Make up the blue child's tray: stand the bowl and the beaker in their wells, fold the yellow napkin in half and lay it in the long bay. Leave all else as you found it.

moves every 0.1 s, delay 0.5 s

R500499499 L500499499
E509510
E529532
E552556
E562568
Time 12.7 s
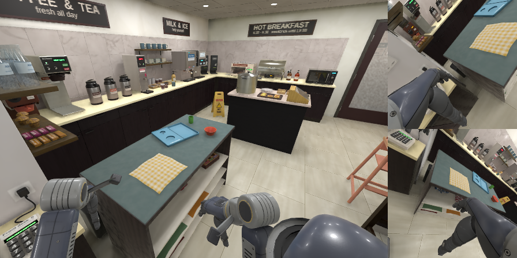C528 R513627322500600500443500582096t515488623i521606624m504606625r487607622l472604602e532640261 L413620331500600500557500418096t515512623i521394624m504394625r487393622l472396602e433620251 E465527

R500500498 E552557
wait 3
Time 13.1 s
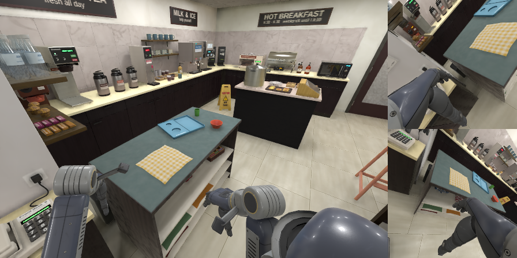C532 R520625321500600500449500586096t515488623i521606624m504606625r487607622l472604602e534638260 L421618338500600500552500414096t515512623i521394624m504394625r487393622l472396602e435618256 E469532

hold
hold
hold
hold
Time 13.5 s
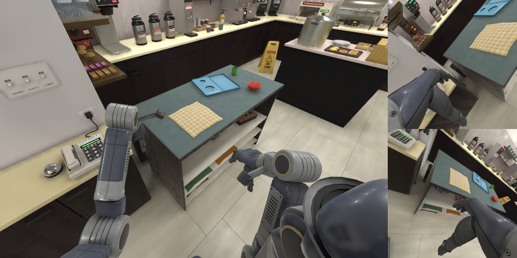C545 R540619317500600500467500594096t515488623i521606624m504606625r487607622l472604602e541632254 L446612354500600500533500406096t515512623i521394624m504394625r487393622l472396602e443612271 E481544

Lt500501500i500498500
Lt500507497i500492496m500495498r500498499
Lt498514492i500486492m500487492r500491495l500495497
Lt500519488i500481487m500484489r500488492l499491494
Lt500517488i500481486m500485489r500481486l498484486
Lt501511490i500489490l498484485
Li500494494m500492494r500490492
hold
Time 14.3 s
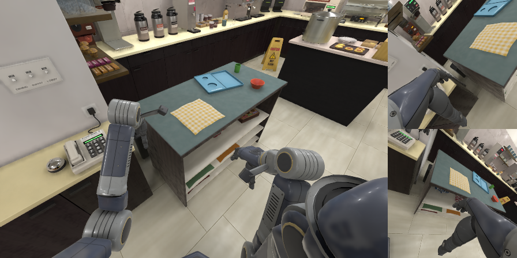C545 R541619317500600500468500595096t515488623i521606624m504606625r487607622l472604602e541632254 L447612355500600500532500405096t515514622i521393624m504393625r487393621l472396602e443612272 E481545

Lm500497497r500498498l499497497
R500501499e500502501 L500502498
R500507499e500508501 L500508498e500508500
R500516499e500516500 L500515499e500516500
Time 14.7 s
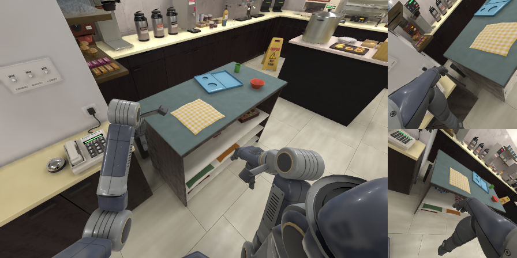C545 R541619317500600500468500595096t515488623i521606624m504606625r487607622l472604602e541632254 L447612355500600500532500405096t515535609i521372610m504374612r487374608l471381591e443612272 E481545

R500522499e500520496 L499521499e500521500
R500524499e501520493 L499524499e500522498
R499522499e501520495 L500522499e500521499
R500519498e500520500 L500519498e500520500
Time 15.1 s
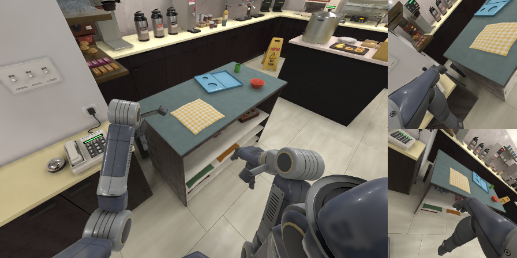C545 R541619317500600500468500595096t515488623i521606624m504606625r487607622l472604602e541632254 L447612354500600500532500405096t515536606i521370607m504370608r487369604l469375584e443612271 E481545

R500519498e500520501 L500519498e500520500
R500518499e500520503 L500518499e499519501
R500513499e498520511 L500513499e499517504
R500505499e498512511 L500505499e500509503
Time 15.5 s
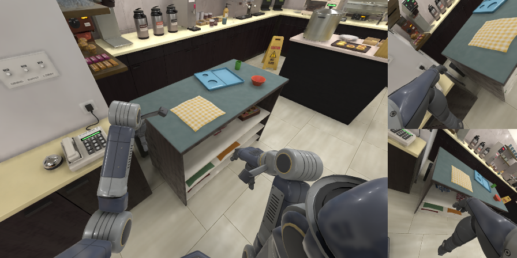C545 R541621317500600500468500595096t515488623i521606624m504606625r487607622l472604602e541632252 L447614354500600500532500405096t515536606i521370607m504370608r487369604l469375583e443612271 E481545

Re499504505
hold
hold
hold
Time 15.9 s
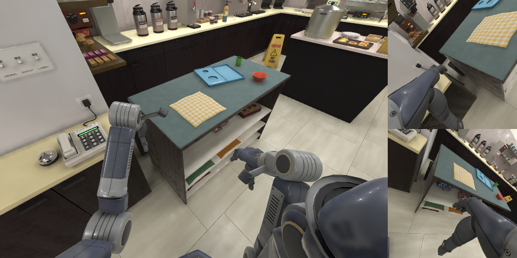C545 R541621317500600500468500595096t515488623i521606624m504606625r487607622l472604602e542632251 L447614354500600500532500405096t515536606i521370607m504370608r487369604l469375583e443612271 E481545

hold
B501498500
R499500499 L499500499 B503494501
B506489502
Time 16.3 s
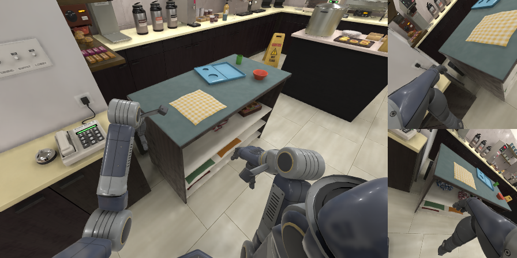C545 R541619317500600500468500595096t515488623i521606624m504606625r487607622l472604602e541632254 L447612354500600500532500405096t515536606i521370607m504370608r487369604l469375583e443612272 E481545

B508485503
B510481503
B512476503
B514472504
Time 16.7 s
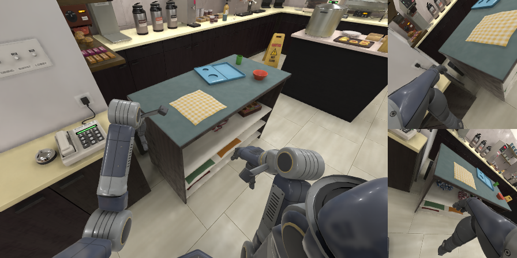C545 R541619317500600500468500595096t515488623i521606624m504606625r487607622l472604602e541632254 L447612355500600500532500405096t515536606i521370607m504370608r487369604l469375583e443612272 E481545

B516469505
B518465506
B520461506
B522458507
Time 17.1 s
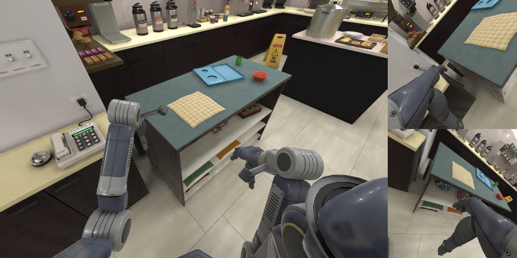C545 R541619318500600500468500595096t515488623i521606624m504606625r487607622l472604602e540632253 L447613355500600500532500405096t515536606i521370607m504370608r487369604l469375583e443612271 E481545

B524455508
B526452508
B527449508
B528447508
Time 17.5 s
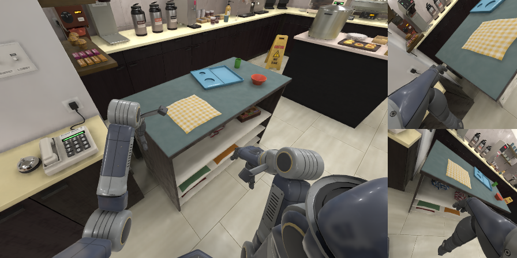C545 R541619318500600500468500595096t515488623i521606624m504606625r487607622l472604602e540632253 L447612355500600500532500405096t515536606i521370607m504370608r487369604l469375583e442612270 E481545

B529444509
B531442510
B532440510
B532439510
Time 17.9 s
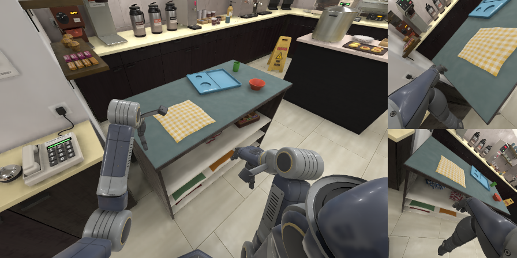C545 R541619318500600500468500595096t515488623i521606624m504606625r487607622l472604602e539632252 L447612355500600500532500405096t515536606i521370607m504370608r487369604l469375583e441612270 E481545

B533438510
B534437510
B534435510
B534435510
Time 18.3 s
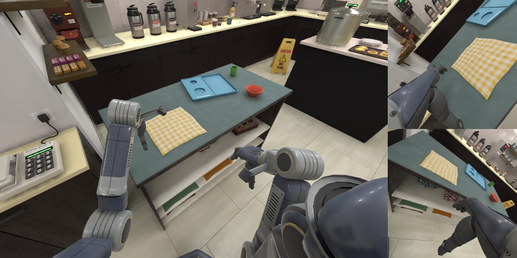C545 R540619318500600500468500595096t515488623i521606624m504606625r487607622l472604602e539632252 L447612355500600500532500405096t515536606i521370607m504370608r487369604l469375583e441612269 E481545

B534435511
B534436511
B534436510
B533437510
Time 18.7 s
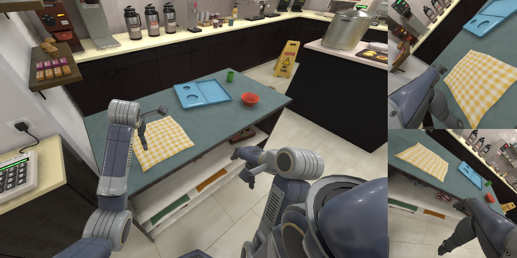C545 R541619317500600500468500595096t515488623i521606624m504606625r487607622l472604602e538632251 L447612355500600500532500405096t515536606i521370607m504370608r487369604l469375583e441612269 E481545

B533438510
B532439510
B531440510
B530443509
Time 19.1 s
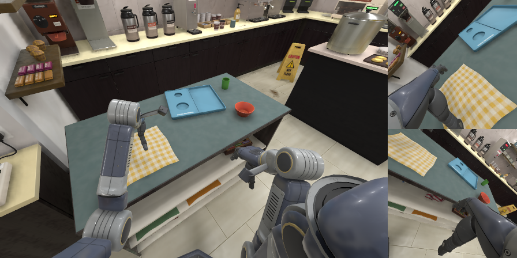C545 R540619317500600500468500595096t515488623i521606624m504606625r487607622l472604602e538632251 L447612354500600500532500405096t515536606i521370607m504370608r487369604l469375583e440612269 E481545

B529445509
B528447509
B526450508
B525453507
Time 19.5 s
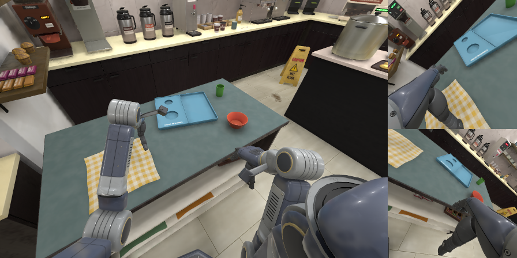C545 R540619317500600500468500595096t515488623i521606624m504606625r487607622l472604602e538632251 L447612354500600500532500405096t515536606i521370607m504370608r487369604l469375583e441612269 E481545

B523456507
B522459507
B520462506
B518466505
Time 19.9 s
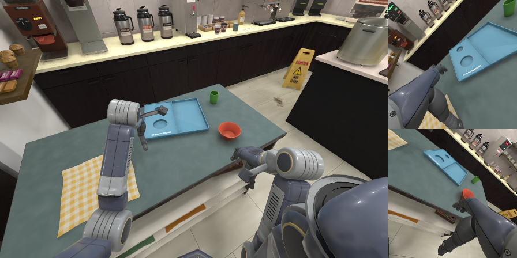C545 R540619317500600500468500595096t515488623i521606624m504606625r487607622l472604602e539632252 L447612354500600500532500405096t515536606i521370607m504370608r487369604l469375583e441612269 E481545

B515470505
B513474505
B512478504
B510482503
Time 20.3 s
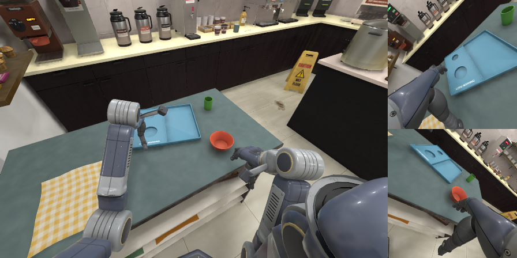C545 R540619317500600500468500595096t515488623i521606624m504606625r487607622l472604602e539632252 L447612354500600500532500405096t515536606i521370607m504370608r487369604l469375583e441612270 E481545

B507486502
B505490501
B503495501
hold
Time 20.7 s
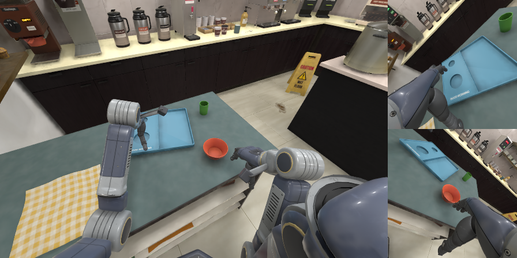C545 R540619317500600500468500595096t515488623i521606624m504606625r487607622l472604602e540632253 L447612354500600500532500405096t515536606i521370607m504370608r487369604l469375583e442612270 E481545

hold
hold
hold
R501500500
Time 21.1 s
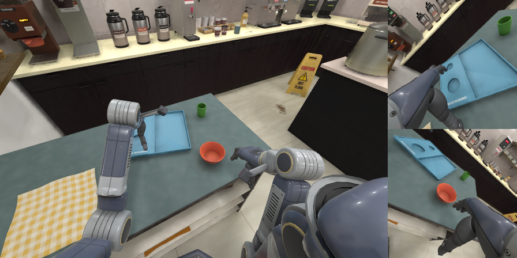C545 R540619317500600500468500595096t515488623i521606624m504606625r487607622l472604602e540632253 L447612354500600500532500405096t515536606i521370607m504370608r487369604l469375583e443612271 E481545

hold
hold
hold
L506500498500504500500
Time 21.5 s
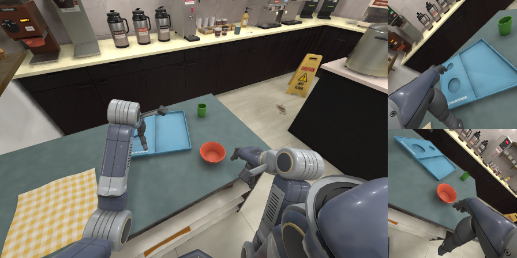C545 R541619317500600500468500595096t515488623i521606624m504606625r487607622l472604602e541632254 L447612354500600500532500405096t515536606i521370607m504370608r487369604l469375583e444612272 E481545

L514502498500509500500
L521503497500514500500
L526503497500517500500
L528503497500518500500
L528504496500518500500
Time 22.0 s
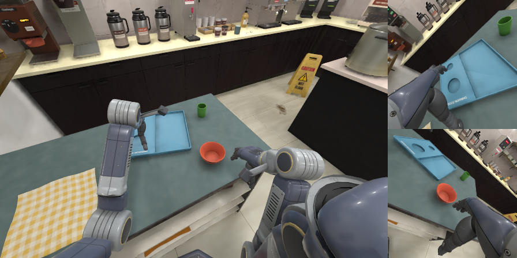C545 R541619317500600500468500595096t515488623i521606624m504606625r487607622l472604602e541632254 L447612354500600500532500405096t515536606i521370607m504370608r487369604l469375583e443612272 E481545

L528505496500518499500
L528504497500518499500
L528504497501518500500
L528503496501518500500
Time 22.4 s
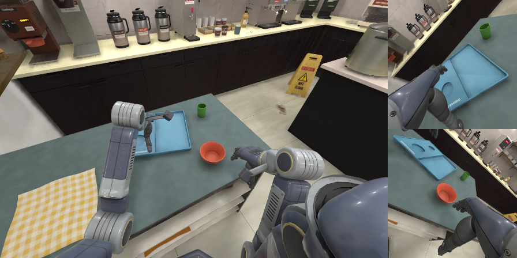C545 R541619317500600500468500595096t515488623i521606624m504606625r487607622l472604602e541632254 L455614354500600500513500401096t515536606i521370607m504370608r487369604l469375583e444613271 E481545

L528504496500518499500
L528504497500518499500
L528504497500518500500
L527503497500518500500
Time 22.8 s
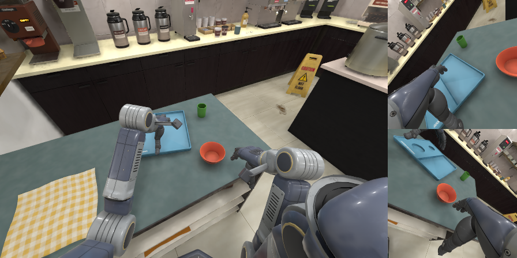C545 R541619317500600500468500595096t515488623i521606624m504606625r487607622l472604602e541632254 L468616353500600499485499401096t515536606i521370607m504370608r487369604l469375583e446613270 E481545

L528503497500519499500
L528504496500518499500
L527504496500518500500
L528504496501518500500
